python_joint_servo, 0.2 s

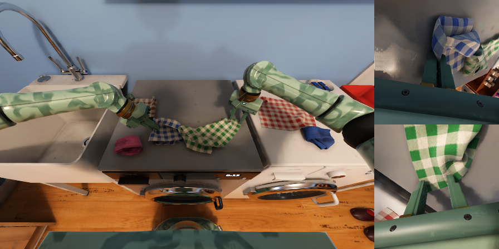R joints 80 40 -72 90 116 -115 -61, 539 -222 871, -4 4 -100, 56 83 1, 34. L joints 95 51 -102 105 125 -56 56, 484 135 876, -1 -59 -81, 0 -81 59, 4. Torso joints 269. Base. Head 0 52. Camera 171 0 1297, 62 0 -78, 0 -100 0
right.servo_j([1.398, 0.697, -1.260, 1.566, 2.022, -2.011, -1.057])
right.gripper.move(0.034)
left.servo_j([1.662, 0.896, -1.780, 1.829, 2.182, -0.982, 0.982])
left.gripper.move(0.004)
torso.move(0.269)
base.move(0.000, 0.000, 0.000)
head.move(0.001, 0.902)

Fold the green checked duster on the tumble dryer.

right.servo_j([1.387, 0.696, -1.258, 1.565, 2.006, -2.000, -1.065])
left.servo_j([1.661, 0.897, -1.780, 1.829, 2.183, -0.981, 0.980])
left.gripper.move(0.000)
head.move(0.004, 0.902)
